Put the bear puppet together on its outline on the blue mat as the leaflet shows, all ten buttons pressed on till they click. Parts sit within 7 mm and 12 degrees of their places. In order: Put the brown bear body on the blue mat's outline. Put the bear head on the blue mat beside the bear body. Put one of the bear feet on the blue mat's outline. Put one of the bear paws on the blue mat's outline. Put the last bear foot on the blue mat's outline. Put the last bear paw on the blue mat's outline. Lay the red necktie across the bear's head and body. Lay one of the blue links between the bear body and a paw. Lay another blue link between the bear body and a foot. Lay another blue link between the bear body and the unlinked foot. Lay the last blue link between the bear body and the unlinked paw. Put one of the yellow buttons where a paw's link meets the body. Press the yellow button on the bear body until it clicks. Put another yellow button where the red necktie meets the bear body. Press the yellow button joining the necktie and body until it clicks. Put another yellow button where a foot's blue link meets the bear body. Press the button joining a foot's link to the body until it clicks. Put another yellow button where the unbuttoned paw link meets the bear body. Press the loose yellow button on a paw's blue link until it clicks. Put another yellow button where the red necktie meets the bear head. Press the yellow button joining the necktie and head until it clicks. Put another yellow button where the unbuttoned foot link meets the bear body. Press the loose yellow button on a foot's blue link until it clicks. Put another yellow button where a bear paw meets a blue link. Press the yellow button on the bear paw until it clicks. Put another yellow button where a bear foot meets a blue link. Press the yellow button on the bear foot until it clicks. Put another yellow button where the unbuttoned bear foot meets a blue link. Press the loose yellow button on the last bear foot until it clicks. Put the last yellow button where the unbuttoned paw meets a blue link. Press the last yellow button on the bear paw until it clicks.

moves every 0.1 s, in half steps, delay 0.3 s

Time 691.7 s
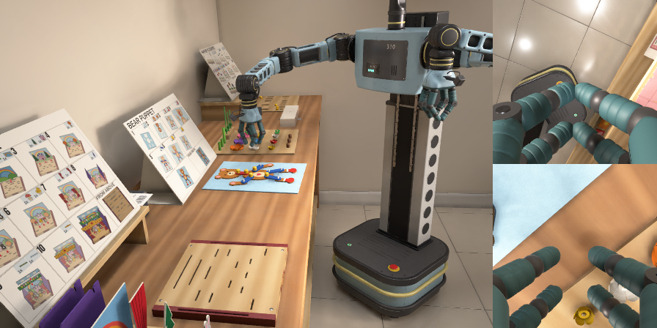C521 R498624624502600502440500580021t519481631i519518631m481518631r481481631e533559686 L633586541500600500402500480000t519506630i519493630m481492631r481505630e707549543

hold
hold
hold
hold
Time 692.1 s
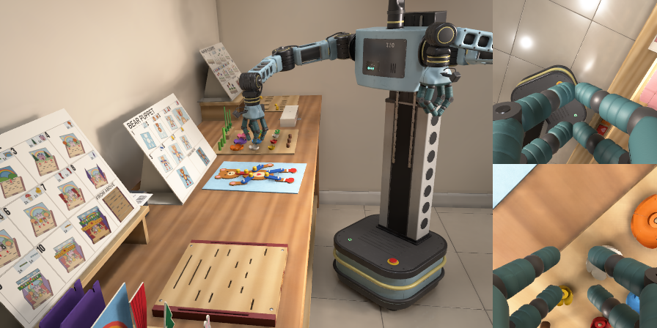C521 R501624632502600501440500580021t519481631i519518631m481518631r481481631e537559697 L636586549500600500402500480000t519506630i519493630m481492631r481505630e710549554

hold
hold
hold
hold
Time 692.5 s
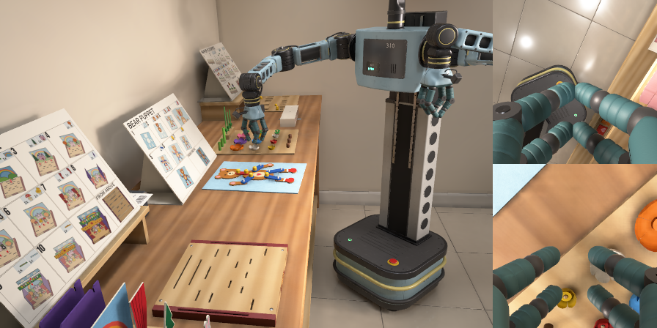C521 R500624631502600502440500580021t519481631i519518631m481518631r481481631e536559697 L636586548500600500402500480000t519506630i519493630m481492631r481505630e710549553

hold
hold
R504496517
R506492532500502500500
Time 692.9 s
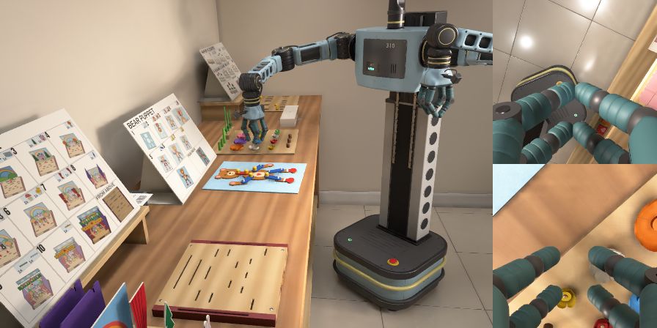C521 R500624631502600502440500580021t519481631i519518631m481518631r481481631e536559697 L636586548500600500402500480000t519506630i519493630m481492631r481505630e710549553

R512488559500510500500
R516484587500520500500
R522482624500540500500
R527484649499560498500 Lr500496499
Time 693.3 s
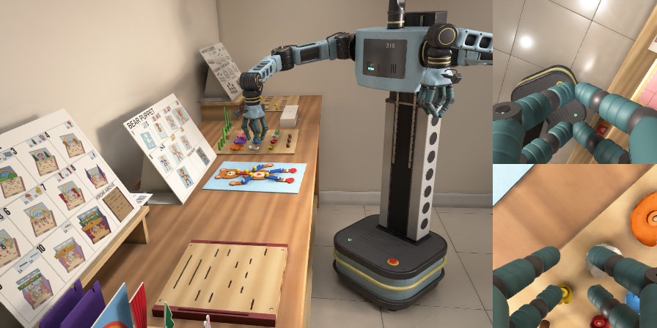C521 R501623634502600502440500580021t519481631i519518631m481518631r481481631e536558699 L636586548500600500402500480000t519506630i519493630m481492631r481505630e710549553

R532486668499574498500
R533488674501580497500
R534490675501582497500
R534492675501582497500
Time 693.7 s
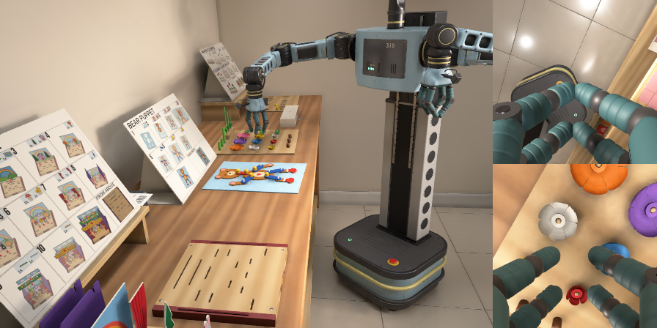C521 R504621653502600500460500592021t519481631i519518631m481518631r481481631e536557718 L636586548500600500402500480000t519506630i519493630m481492631r481505630e710549553

R534494675501584497500
R534494675502584496500
R534496675502584496500
R534496675501584497500
